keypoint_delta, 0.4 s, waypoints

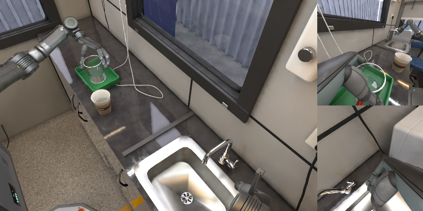R 270 784 304, -18 69 71, 85 47 -24, 0, tips 25 52 96, 21 56 148, 7 52 88, -12 48 79, -26 46 71. L -363 802 971, 3 77 -64, -100 8 5, 114, tips 18 12 147, 25 -124 148, 5 -124 149, -15 -125 145, -33 -122 123. Camera 907, -1 76 65, 100 2 0

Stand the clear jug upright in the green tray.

R500500500500500499500500499t501500500i500501500m500500501r500500500l500500500 L498465506501500501501501501t500498501i500496498m500500500r500500500l500499500
